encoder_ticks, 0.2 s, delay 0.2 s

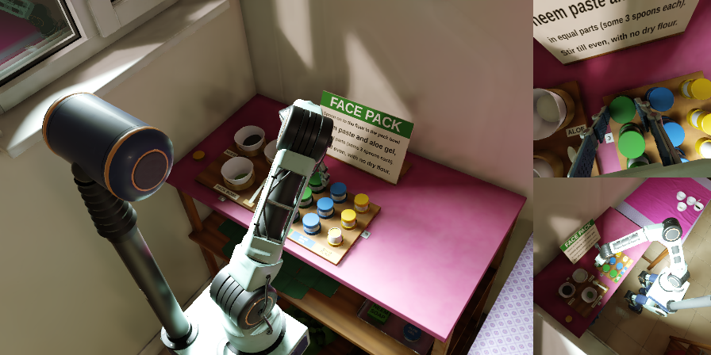R joints 10 36 43 105 -44 44 57, 533 179 53, 22 -1 -98, -1 -100 1, 55. Torso joints 284. Base. Camera -275 -462 1146, 48 50 -72, 62 -77 -13
2165,2457,2534,3244,1542,2547,2692,55,284,0,0,2048

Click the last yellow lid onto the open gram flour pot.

2173,2454,2544,3242,1547,2555,2686,63,284,0,0,2048
